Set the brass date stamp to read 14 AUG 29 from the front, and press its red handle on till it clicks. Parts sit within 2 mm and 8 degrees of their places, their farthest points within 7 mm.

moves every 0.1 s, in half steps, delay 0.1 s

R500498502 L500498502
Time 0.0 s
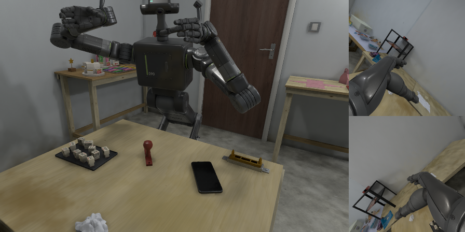C521 R421490454538512408408497461096t515488623i521606624m504606625r487607622l472604602e359511539 L496500431411514456459520589096t515512623i521394624m504394625r487393622l472396602e573563463

Lm500502500
Li498500500m500519499r500511501l500502501
Li496500500m500544485r500542494l502524507
Li495500500m502555462r502564467l506554496
Lm502542456r503552448l507562468
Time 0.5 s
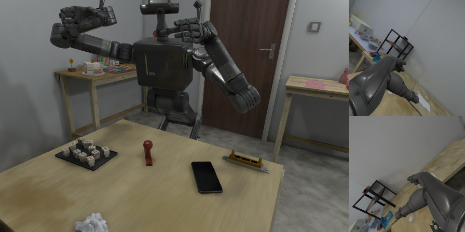C521 R421490454538513409408497461096t515488623i521606624m504606625r487607622l472604602e359511539 L496500431411514456459520589081t515512623i517394624m504438610r488436614l474422609e573563463

Li498500500m502518468l504538454
Ll502512462
Lm500501494l500500484
Li500501500m500500496r500499495l501500494
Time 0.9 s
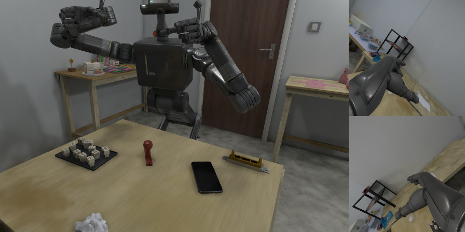C521 R421490454538513409408497461096t515488623i521606624m504606625r487607622l472604602e359511539 L496500431411514456459520589072t515512623i516395624m506456578r490461571l479461562e573563463

L494506500498502494500t500494501i500506501
L484518496498504486500t500489501i499511501m500500498
L470536488498506476500t500488501i499515501
L456550480496508468500t500487500i500514500
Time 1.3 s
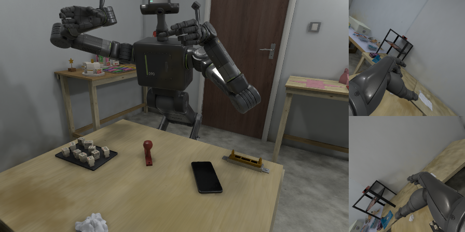C521 R421490454538513409408497461096t515488623i521606624m504606625r487607622l472604602e359511539 L493504430412521458463525590056t515502624i515406625m506456574r490460567l479461559e573563464

L446564477494512464500t500487500i500513500
L440570477494514462500t500487500i500512500
L440574475496516462500t500487500i500513500
L442574475496516462500t500488500i500512500
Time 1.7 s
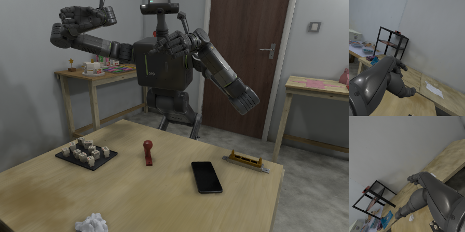C521 R420491454538513408408497461096t515488623i521606624m504606625r487607622l472604602e359511539 L482519425416542465480536591032t515487624i515423625m506456574r490460567l479461559e572565464

L442574475496518464500t500490500i500505500e488500494
L440574475498520464500t500492500i500505500
L440574475500522466500t500498499i500506499r500500499
L440576475500524466500t501485496i502521495m500500498r500500497l500499498
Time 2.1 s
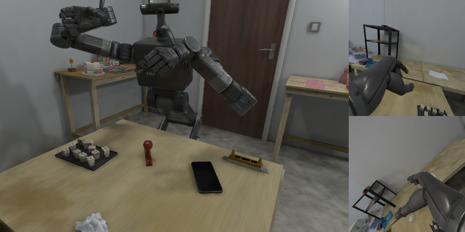C521 R421490454538513408408497461096t515488623i521606624m504606625r487607622l472604602e359511539 L470535420425562475502540592018t515477624i515431625m506456574r490460566l479461559e568565462

L442578475500524468500t500498500i500501500m500500501r500500499l500500501
L442576475500524468500t501489498i501508498m500500499r500500499l500500499
L442576475502526470500t499505502i499490502m500500501r500500501l500500501
L444578475502528470500
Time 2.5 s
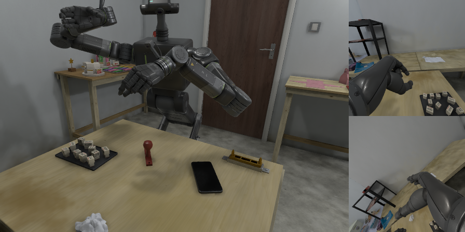C521 R420490454538513408408497461096t515488623i521606624m504606625r487607622l472604602e359511539 L458552415438577487526536589005t516468623i516439623m506456573r490460565l479461559e561565459

L444580475504528470500l500500501
L444580475504528472500
L446580477506530474500
L448582477508532474500
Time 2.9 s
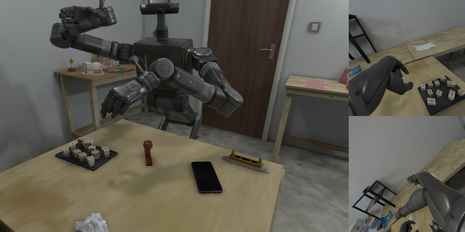C521 R420491454538513408408497461096t515488623i521606624m504606625r487607622l472604602e359511539 L447569410453588502551525582015t515474624i515432625m506456574r490460566l479461559e551564456

L450580479508530476500
L454578478508530476500
L464570482510530478500
L474558486510528482500
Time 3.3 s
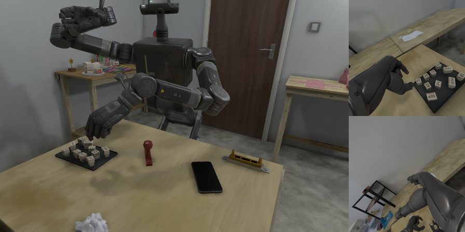C521 R420491454538513408408497461096t515488623i521606624m504606625r487607622l472604602e359511539 L439586406471594516570510570015t515474624i515432625m506457574r490460566l479461559e536562453

L484544492508524486500
L492530496506518490500
L498516498504510492500
L500506500
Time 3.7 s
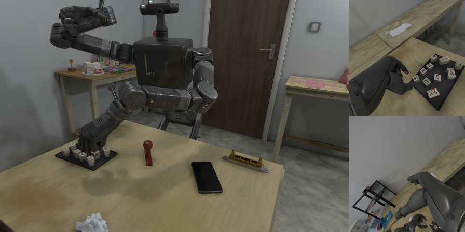C521 R420491454538513408408497461096t515488623i521606624m504606625r487607622l472604602e359511539 L436593405481595525579500561015t515474624i515432625m506457574r490460566l479461559e527560453

hold
hold
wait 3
L504496504
hold
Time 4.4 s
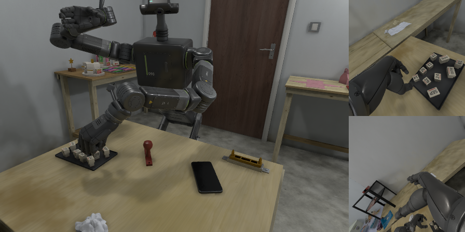C521 R420490454538513409408497461096t515488623i521606624m504606625r487607622l472604602e359511539 L436593405482595525579500561015t515474624i515432625m506457574r490460566l479461559e527560453

hold
hold
L490504508e494496500
L480512514
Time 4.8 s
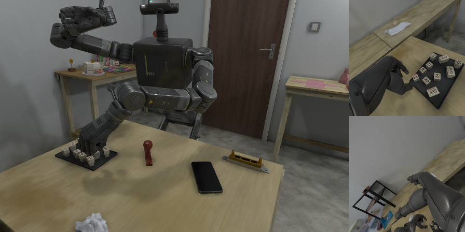C521 R420490454538513409408497461096t515488623i521606624m504606625r487607622l472604602e359511539 L436594406482595525579500561015t515474624i515432625m506457574r490460566l479461559e527560453

L476522516
L480528514
L490530508
L498528504
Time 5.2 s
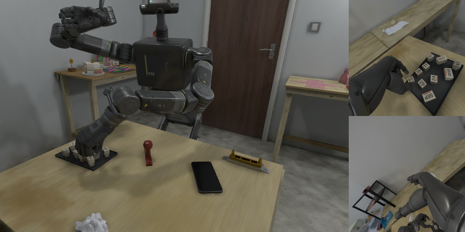C521 R420491454538513409408497461096t515488623i521606624m504606625r487607622l472604602e359511539 L432599408482595525579500561015t515474624i515432625m506457574r490460566l479461559e525562454

L502526502
L502518502
hold
L502502502
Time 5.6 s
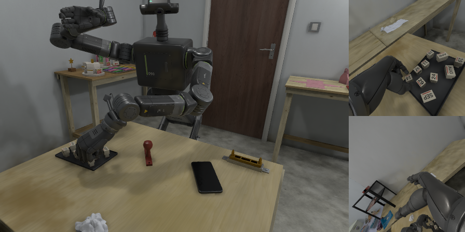C521 R420491454538513409408497461096t515488623i521606624m504606625r487607622l472604602e359511539 L432603408482595525579500561015t515474624i515432625m506457574r490460566l479461559e524564455

hold
hold
hold
Lt500494500i499503501
hold
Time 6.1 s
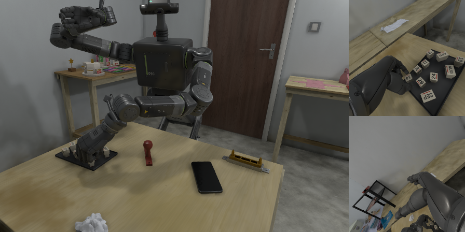C521 R420490454538513409408497461096t515488623i521606624m504606625r487607622l472604602e359511539 L432603408482595525579500561014t515473624i515432625m506457574r490460566l479461559e524564455

Li500504500
Lt500496500i501507500
Lt500496500i501507500
Lt500498500i500504500
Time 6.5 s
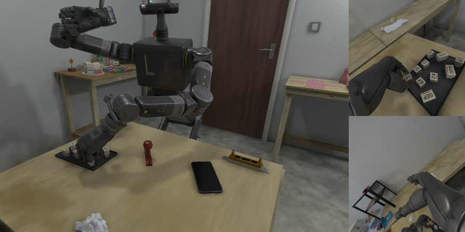C521 R420490454538513409408497461096t515488623i521606624m504606625r487607622l472604602e359511539 L432603408482595525579500561006t515468625i515437626m506457574r490460566l479461559e524564455

Lt501495498i501504498
Lt501490497i501508497m500500497r500500498l500499498
Lt502487496i502512496r500500497l501500497
Lt501488496m500500497l501500497
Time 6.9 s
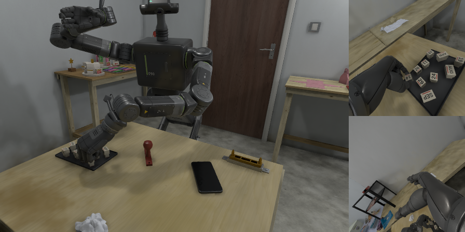C521 R420491454538513409408497461096t515488623i521606624m504606625r487607622l472604602e359511539 L432603408482595525579500561005t515467624i516438626m506456572r490460564l479460558e524564455

Lt501488496i502512496m500500497r500500497l501499498
Lm500500497r500500497l501500498
Lm500500497l500500498
Lm500500497r500500497l500500498
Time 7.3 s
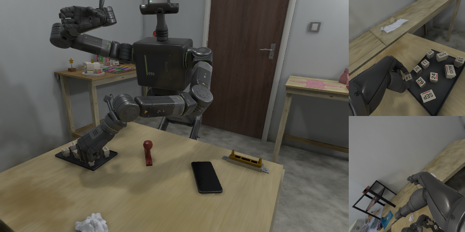C521 R420490454538513409408497461096t515488623i521606624m504606625r487607622l472604602e359511539 L432603408482595525579500561005t515467624i516438625m506456568r490460561l479460555e524564455

hold
L502494500m500500497r500499497l500499498
L502478500
L502460502m500500497l500499498
L502450502494510502500m500499498r499499499
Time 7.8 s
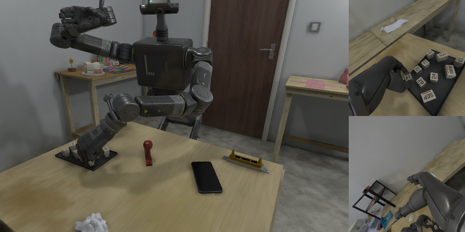C521 R420491454538513409408497461096t515488623i521606624m504606625r487607622l472604602e359511539 L432601408482595525579500561005t515467624i516438625m506456565r491459558l479459552e525563455

L510450504490524504500
L530454506482538506500
L554460505476546506500r500499499l500499499
L584466507472550504500
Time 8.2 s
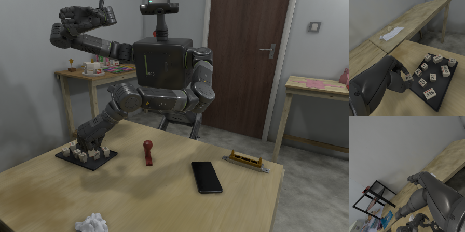C521 R420491454538512409408497461096t515488623i521606624m504606625r487607622l472604602e359511539 L435592408483597519589507545005t515467624i516438625m506455563r490459557l478459552e530561453

L602472509472552504500
L616478509472552500500e588498503
L618482509472552498500e586494505
L620486511472552496500e582492509
